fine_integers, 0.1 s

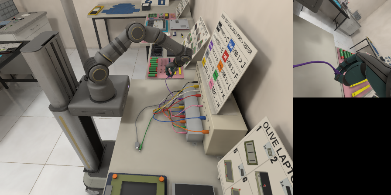R 434 253 98, 4 4 -100, -72 69 0, 7, tips 13 29 104, 20 49 105, 6 49 106. Base. Camera 389 -711 776, -9 74 -67, 100 8 -5
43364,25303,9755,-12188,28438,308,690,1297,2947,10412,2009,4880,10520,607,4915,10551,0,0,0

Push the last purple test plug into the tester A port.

44262,24659,11236,-9473,29443,232,0,1495,5024,9521,1847,3896,10184,481,3812,10043,1,-3,0
